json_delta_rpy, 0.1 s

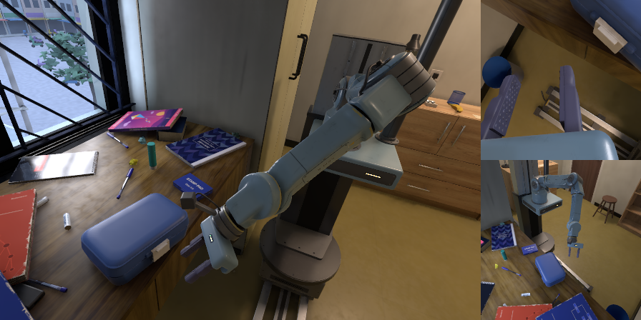R 727 -257 92, 48 -57 -66, -77 -64 0, 45. Base. Camera 1010 -90 527, -81 -24 -54, -35 93 11

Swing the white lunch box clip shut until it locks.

{"arm": {"position": {"x": 1.4, "y": 6.5, "z": 8.0}}}
